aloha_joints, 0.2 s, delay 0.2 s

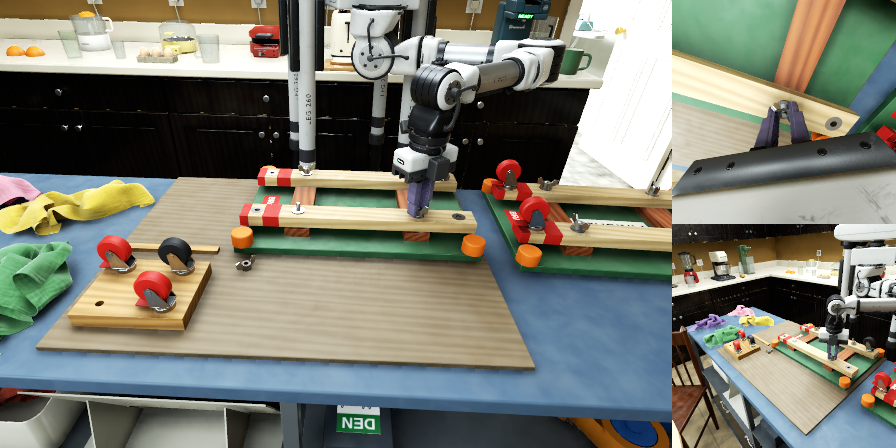R joints -59 92 89 126 87 89 96, 631 -24 883, 0 0 -100, -30 95 0, 15. Torso joints 613. Base. Camera 1240 -329 1263, -82 19 -54, 22 98 2
[-1.037, 1.608, 1.552, 2.191, 1.527, 1.562, 1.683, 0.14, 0.613, 0.000, 0.000, 0.000]

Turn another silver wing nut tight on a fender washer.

[-1.038, 1.608, 1.552, 2.195, 1.535, 1.558, 1.698, 0.34, 0.613, 0.000, 0.000, 0.000]
